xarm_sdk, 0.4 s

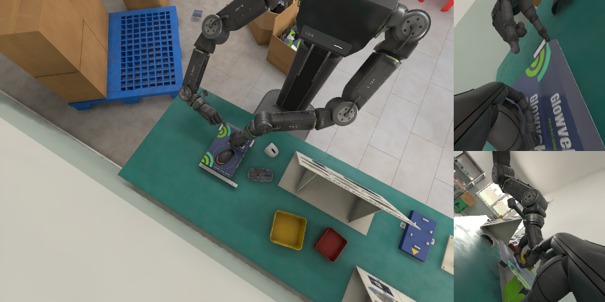R 521 -241 843, 21 67 -71, 10 71 70, 61, tips 12 -11 103, 13 89 104, 5 36 63, -9 34 56, -18 33 50. L 570 -122 823, 31 14 -94, -44 90 -1, 0, tips 14 -32 89, 18 -41 89, 6 -37 56, -9 -35 50, -18 -34 45. Base. Camera 868 10 1776, -26 -16 -95, -51 86 -1
right.set_servo_cartesian([520.6, -241.5, 843.0, 135.5, 5.0, 167.4])
right.set_gripper_position(643)
right.move_thumb(12.1, -10.8, 102.9)
right.move_index(13.3, 88.9, 103.8)
right.move_middle(5.0, 36.5, 62.5)
right.move_ring(-8.6, 34.1, 55.6)
right.move_little(-18.2, 32.7, 50.0)
left.set_servo_cartesian([570.1, -121.6, 823.5, -179.6, 19.9, -153.8])
left.set_gripper_position(0)
left.move_thumb(14.3, -32.4, 89.2)
left.move_index(17.8, -40.7, 89.4)
left.move_middle(5.5, -37.1, 55.7)
left.move_ring(-8.6, -34.9, 49.7)
left.move_little(-18.2, -34.1, 45.3)
base.move(0.0, 0.0, 0.0)

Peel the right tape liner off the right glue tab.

right.set_servo_cartesian([521.5, -239.5, 839.7, 135.5, 4.2, 160.8])
right.set_gripper_position(428)
right.move_thumb(12.6, 3.2, 98.1)
right.move_index(12.6, 73.2, 95.6)
right.move_middle(4.9, 36.6, 62.4)
right.move_ring(-8.6, 34.1, 55.7)
right.move_little(-17.8, 33.5, 49.2)
left.set_servo_cartesian([569.4, -119.5, 814.6, -179.8, 19.8, -153.7])
left.move_thumb(15.0, -39.7, 86.3)
left.move_index(17.6, -34.7, 86.6)
left.move_middle(5.3, -37.6, 53.3)
left.move_ring(-8.6, -35.9, 47.6)
left.move_little(-18.3, -34.9, 43.2)
base.move(0.0, 0.1, 0.0)
